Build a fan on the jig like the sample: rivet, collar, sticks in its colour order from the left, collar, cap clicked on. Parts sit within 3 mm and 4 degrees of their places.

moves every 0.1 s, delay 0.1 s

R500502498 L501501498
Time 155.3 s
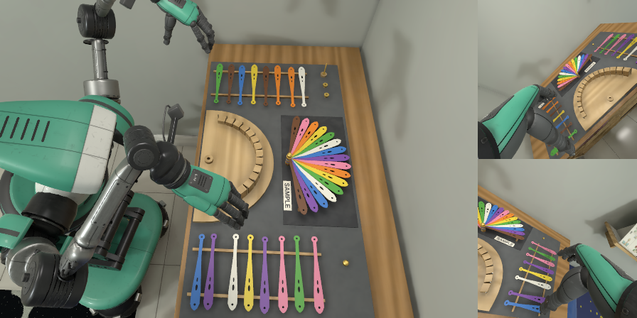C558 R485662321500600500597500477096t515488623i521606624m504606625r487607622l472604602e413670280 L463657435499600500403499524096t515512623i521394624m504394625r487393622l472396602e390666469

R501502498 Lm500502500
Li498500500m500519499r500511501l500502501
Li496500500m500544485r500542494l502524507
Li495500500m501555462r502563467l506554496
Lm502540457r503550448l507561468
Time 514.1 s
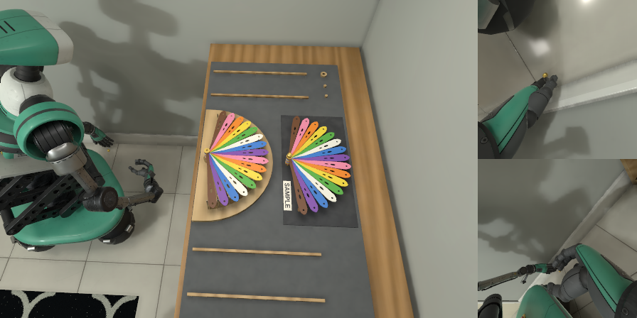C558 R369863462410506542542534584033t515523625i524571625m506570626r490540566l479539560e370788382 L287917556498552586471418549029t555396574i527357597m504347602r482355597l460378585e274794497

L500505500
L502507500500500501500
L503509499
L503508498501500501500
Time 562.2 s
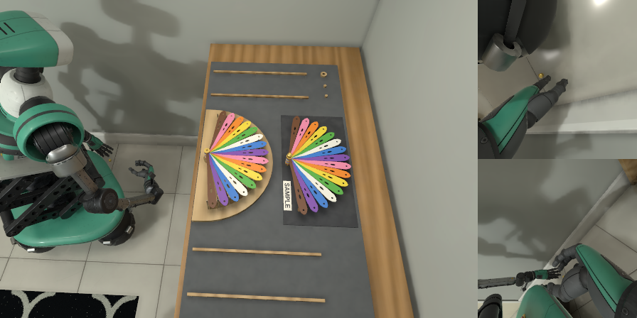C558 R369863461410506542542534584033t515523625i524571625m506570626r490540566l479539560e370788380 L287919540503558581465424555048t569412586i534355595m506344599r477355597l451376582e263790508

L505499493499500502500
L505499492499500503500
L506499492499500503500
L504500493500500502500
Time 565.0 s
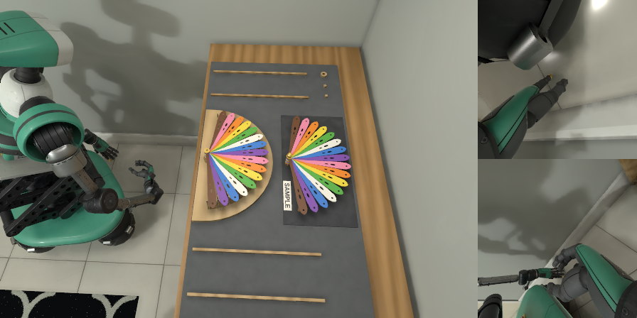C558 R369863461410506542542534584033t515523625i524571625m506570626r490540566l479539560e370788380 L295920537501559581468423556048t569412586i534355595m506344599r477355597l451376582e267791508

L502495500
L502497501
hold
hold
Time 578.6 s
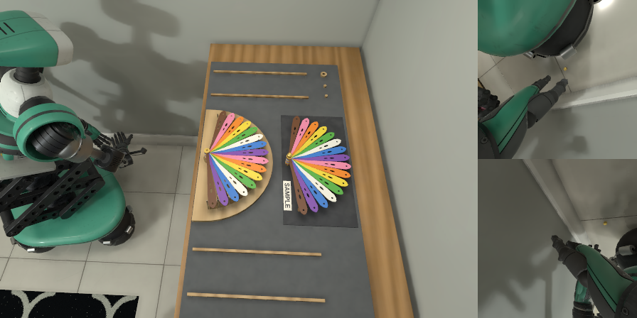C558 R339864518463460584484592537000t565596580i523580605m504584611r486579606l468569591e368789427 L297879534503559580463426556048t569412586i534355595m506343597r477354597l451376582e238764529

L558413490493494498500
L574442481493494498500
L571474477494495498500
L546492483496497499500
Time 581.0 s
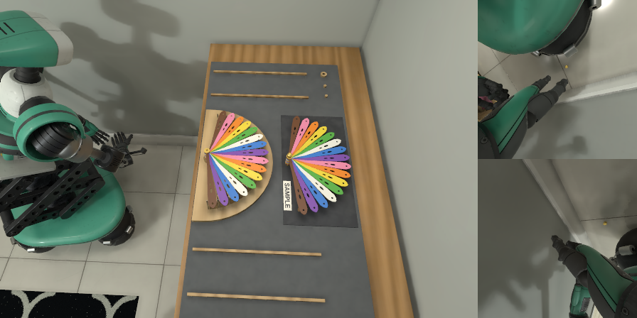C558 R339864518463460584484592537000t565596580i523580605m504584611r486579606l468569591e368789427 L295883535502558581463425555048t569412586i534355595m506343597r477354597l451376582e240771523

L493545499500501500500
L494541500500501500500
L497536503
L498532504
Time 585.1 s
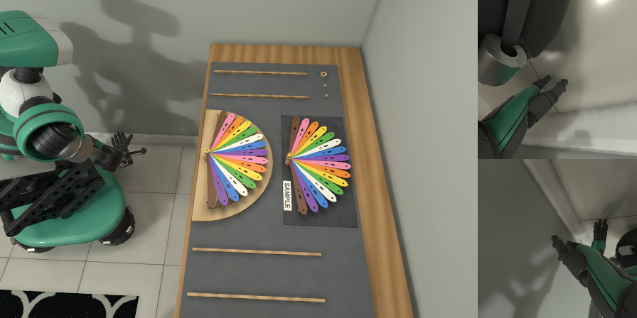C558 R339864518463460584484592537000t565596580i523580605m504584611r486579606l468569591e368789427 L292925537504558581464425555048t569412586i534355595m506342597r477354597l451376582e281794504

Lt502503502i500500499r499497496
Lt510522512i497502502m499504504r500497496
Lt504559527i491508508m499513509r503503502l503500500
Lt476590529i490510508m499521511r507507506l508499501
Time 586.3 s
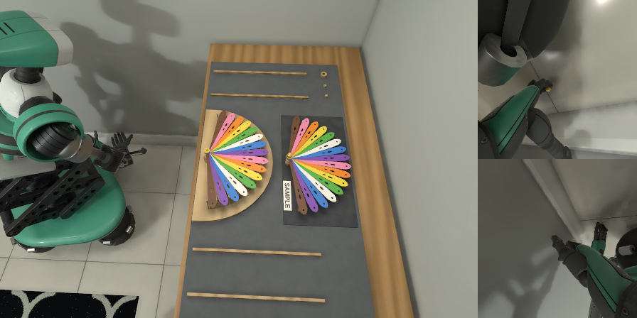C558 R339864518463460584484592537000t565596580i523580605m504584611r486579606l468569591e368789427 L292925537504558582464425555096t515536607i524370607m503371607r487369604l470377586e281794504

L499500495499500501500i494500499m504501501
L499496492i499500501m499499501
L500488500500500500500i501500501m498498500
L502482508
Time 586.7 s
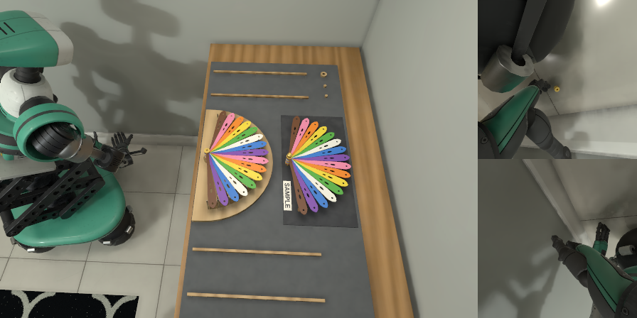C558 R339864518463460584484592537000t565596580i523580605m504584611r486579606l468569591e368789427 L292923535503558581464425555096t516536606i520370606m505371608r487369604l470377586e272793503

L503481509
L502482504501501500500e471492497
L501483502e475492501
L501484500e479491505
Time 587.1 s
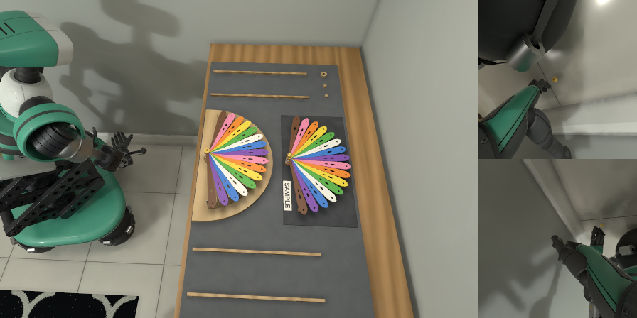C558 R339864518463460584484592537000t565596580i523580605m504584611r486579606l468569591e369789426 L292916537504558582464425555096t516536606i521370607m504370608r487369604l470377586e259789503

L501484500e482491508
L501484500e484491506
L501485501e485491506
L501485501
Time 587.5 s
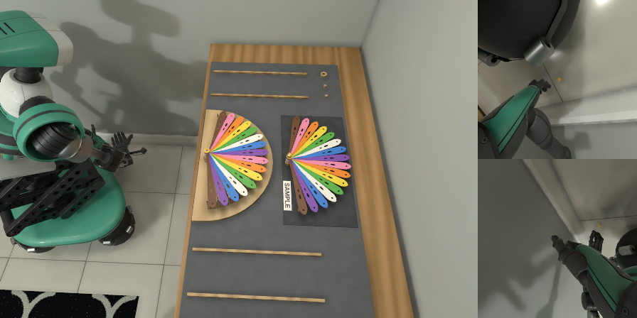C558 R339864518463460584484592537000t565596580i523580605m504584611r486579606l468569591e368789427 L293909537504558582464425555096t516536606i521370607m504370608r487369604l470377586e252785506

L501485502
L501483501
L504467499
L507444496499499500500
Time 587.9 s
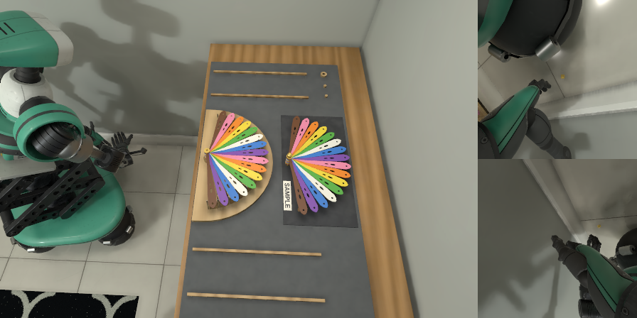C558 R339864518463460584484592537000t565596580i523580605m504584611r486579606l468569591e368789426 L294901537504558582464425555096t516536606i521370607m504370608r487369604l470377586e245780510

L508428493
L512422492498498500500
L529410492496496499500
L548400491494494498500
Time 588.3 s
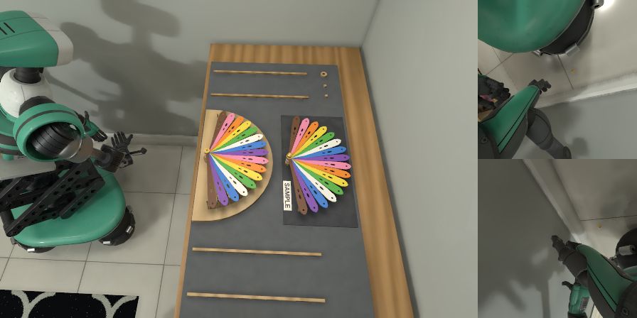C558 R339864518463460584484592537000t565596580i523580605m504584611r486579606l468569591e368789426 L300869534502561579462427557096t516536606i521370607m504370608r487369604l470377586e234763524

L562428483493494498500
L568473475494494499500
L557508477496496499500
L535521485
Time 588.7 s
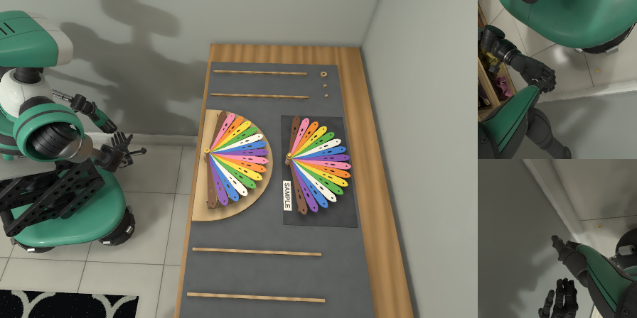C558 R339864518463460584484592537000t565596580i523580605m504584611r486579606l468569591e368789426 L324853526497568573456433560096t515537606i521370607m504370608r487369604l470377586e242773523

L513518493
L504509497
hold
hold
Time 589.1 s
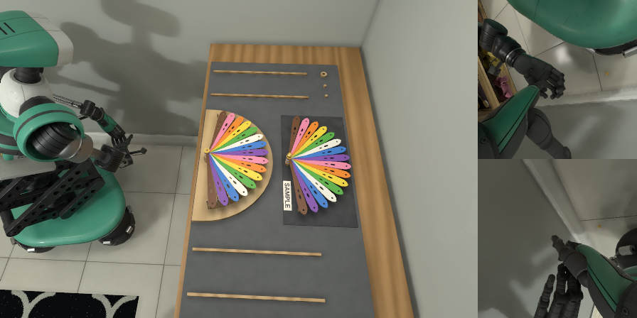C558 R339864518463460584484592537000t565596580i523580605m504584611r486579606l468569591e369789426 L328858524498568573456434560096t515537606i521370607m504370608r487369604l470377586e246777520

hold
hold
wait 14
L496489503
L493479504
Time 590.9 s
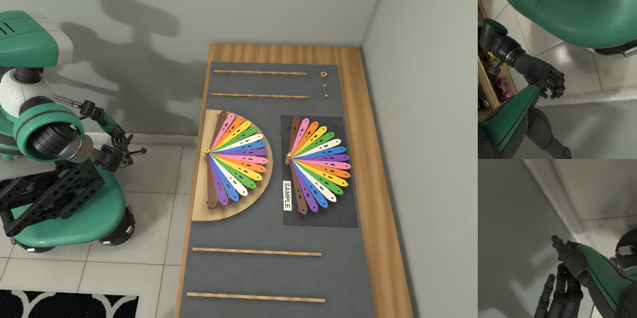C558 R339864518463460584484592537000t565596580i523580605m504584611r486579606l468569591e368789426 L327857524498568573456434560096t515537606i521370607m504370608r487369604l470377586e245776521

L493478505
L495485503
L497492502
hold
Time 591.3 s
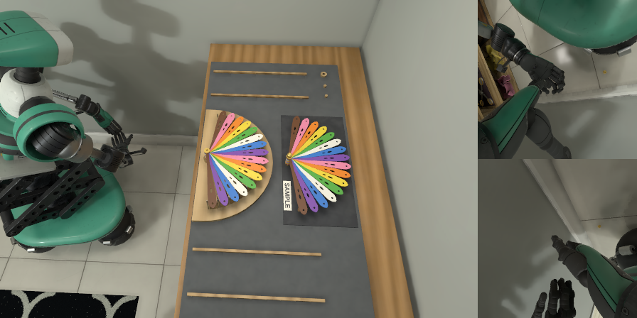C558 R339864518463460584484592537000t565596580i523580605m504584611r486579606l468569591e368789426 L325850526498568573456434561096t515537606i521370607m504370608r487369604l470377586e242772524

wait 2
Lt503497502i501499500m500499500
Lt523481511i504495497m500494500r500498500
Lt551448511i509489492m501485498r497494498l496498497
Lt557414494i510487489m501479493r493488494l491498497
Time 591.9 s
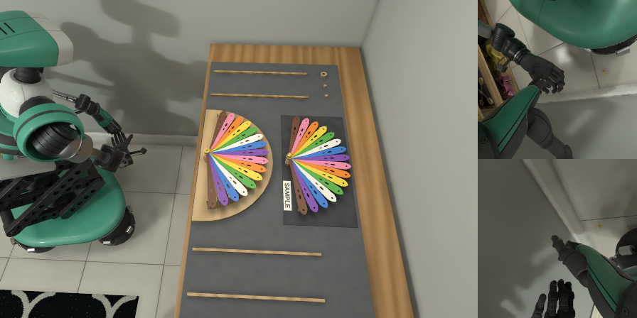C558 R339864518463460584484592537000t565596580i523580605m504584611r486579606l468569591e368789426 L325850526498568573456434560096t530526614i523367605m504365608r487368604l470377586e242772524

Lt531399471i509492492m501482491r491488493l486500498
Lt504426470i505496496m501491495r493490492l488499497
Lt490463483i503497497l491499496
Lt491487494i501498498m500499498l494498496
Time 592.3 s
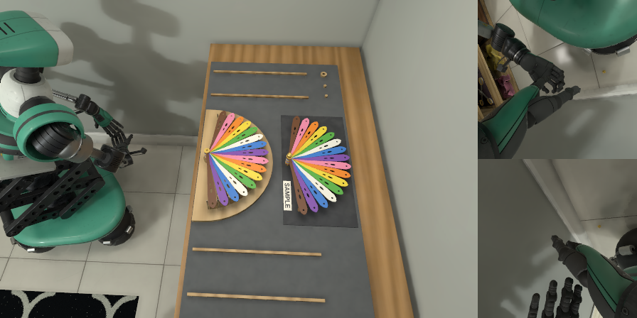C558 R339864518463460584484592537000t565596580i523580605m504584611r486579606l468569591e368789426 L325850526498568573456434560056t575421591i534355595m506344599r478353595l456377585e242772524

Lt496495498
L492499504t498497498
L477498511502501501500
L465498516503502501500m500497496
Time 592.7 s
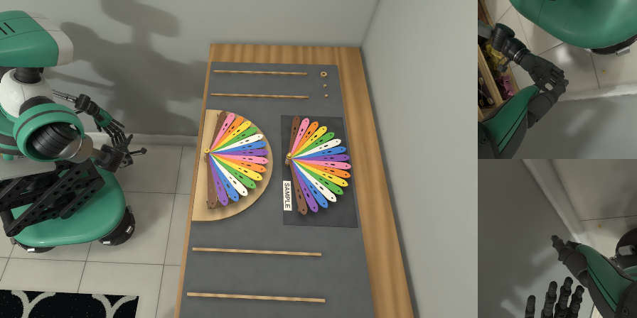C558 R339864518463460584484592537000t565596580i523580605m504584611r486579606l468569591e368789426 L323850527498568573456433560047t569413587i534354593m505346601r477352593l451376582e240769526

L461498517504503501500
L465505515504503502500
L472518512503503503500
L477529510503502504500
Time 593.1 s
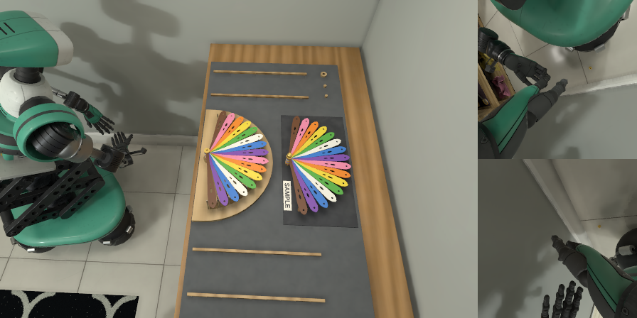C558 R339864518463460584484592537000t565596580i523580605m504584611r486579606l468569591e368789426 L308851533499564577460430559048t569412586i534354593m505344599r477352593l451376582e234757531

L479533509503502504500
L480532509503502504500
L480532509503503504500
L484532509503502504500
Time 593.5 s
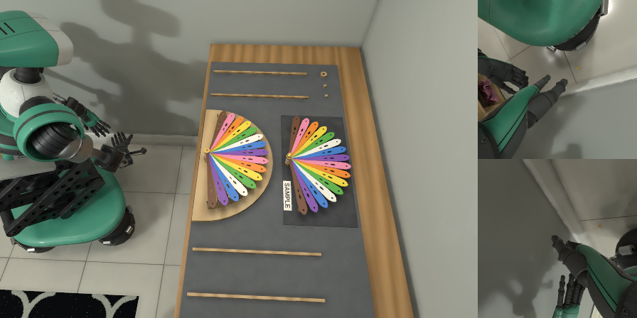C558 R339864518463460584484592537000t565596580i523580605m504584611r486579606l468569591e369789426 L300864537498561579466425557048t569412586i534354593m505344599r477352593l451376582e234761528

L492533507502501504500
L498532507501500504500
L500532506500501504500
L500531506500500504500
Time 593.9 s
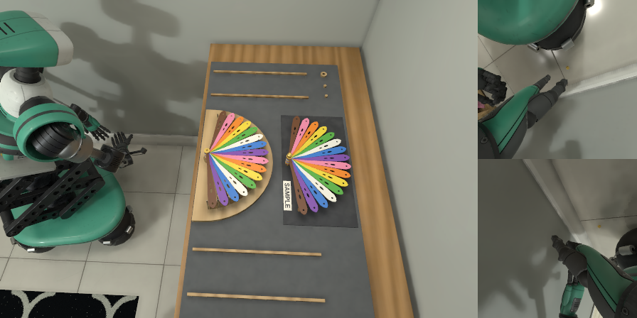C558 R339864518463460584484592537000t565596580i523580605m504584611r486579606l468569591e369789426 L296878541496558581471421555048t569412586i534354593m505344599r477352593l451376582e239770523

L500532506501500504500
L500532506501500504500
L500532506500501504500
L501532505500501503500
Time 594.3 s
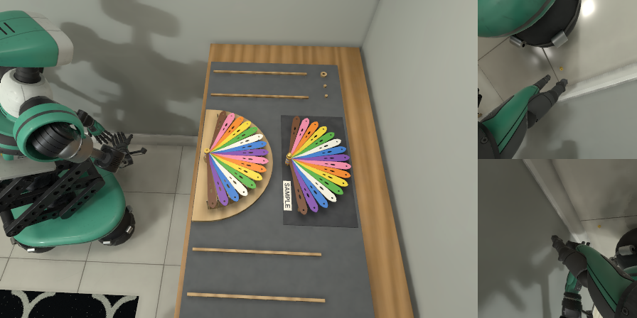C558 R339864518463460584484592537000t565596580i523580605m504584611r486579606l468569591e369789426 L296891543493556582476419553048t569412586i534354593m505344599r477352593l451376582e247778519

L501533502500500502500
L501532500499500502500
L501530500
L501527500499500501500
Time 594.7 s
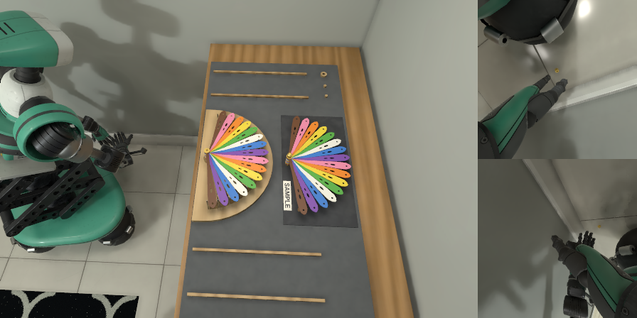C558 R339864518463460584484592537000t565596580i523580605m504584611r486579606l468569591e369789426 L297904545491556582479418554048t569412586i534354593m505344599r477352593l451376582e258786514

L500523500
L501518500499499501500
L500514500
L500509500
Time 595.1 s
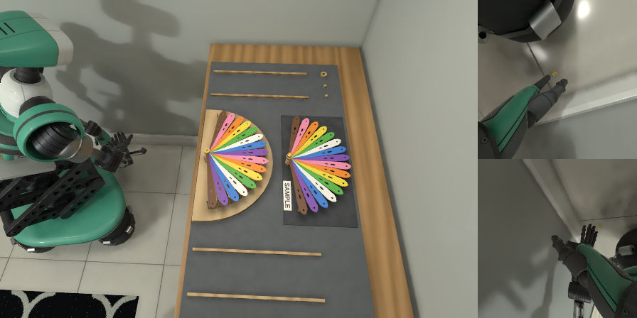C558 R339864518463460584484592537000t565596580i523580605m504584611r486579606l468569591e369789426 L297913545490556582480418554048t569412586i534354593m505344599r477352593l451376582e267790511

hold
L501500500
hold
hold
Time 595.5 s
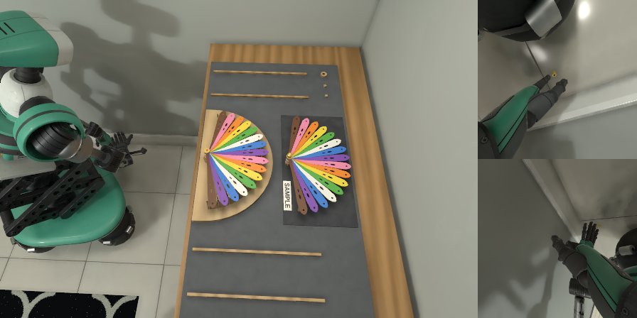C558 R339864518463460584484592537000t565596580i523580605m504584611r486579606l468569591e368789426 L297915545490557582480418554048t569412586i534354593m505344599r477352593l451376582e268790511

L493502501
L486504502
L485507501
L490508500
L495509499
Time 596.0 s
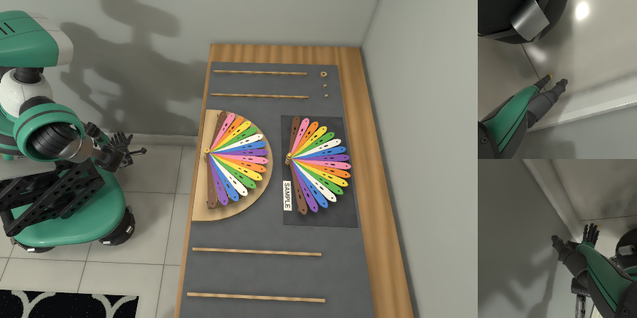C558 R339864518463460584484592537000t565596580i523580605m504584611r486579606l468569591e368789426 L292917545490557582480418554048t569412586i534354593m505344599r477352593l451376582e269791510

L497509499
L499508499
L499506500
L499503499
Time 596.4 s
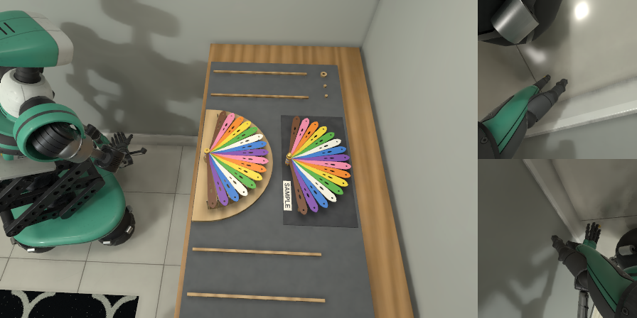C558 R339864518463460584484592537000t565596580i523580605m504584611r486579606l468569591e368789426 L291921545490557582480418554048t569412586i534354593m505344599r477352593l451376582e275792508

L499501499
L498500500
L497500501
L497500502
